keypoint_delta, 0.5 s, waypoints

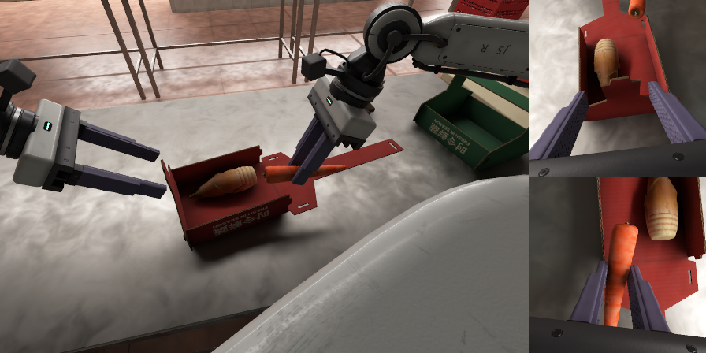R 63 360 330, -37 93 -7, -18 0 98, 27. L -193 326 298, 66 70 27, 38 0 -93, 80. Base. Head -35 49. Camera 465, 0 75 66, 100 0 0

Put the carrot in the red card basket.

R355510475509499488494499474 L500500500500500500500500500 B500500500
